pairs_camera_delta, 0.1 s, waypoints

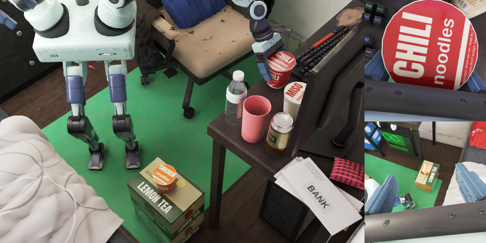R -450 -303 1131, 75 58 31, -29 72 -64, 94. L 325 -178 1390, 41 81 41, -70 57 -43, 88. Camera 1817, -3 -63 -78

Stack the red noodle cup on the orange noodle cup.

R: position x=+0 y=+0 z=+0 | L: position x=-5 y=-19 z=-16 rotation rx=+0.0 ry=-0.2 rz=-0.3 grip=-2
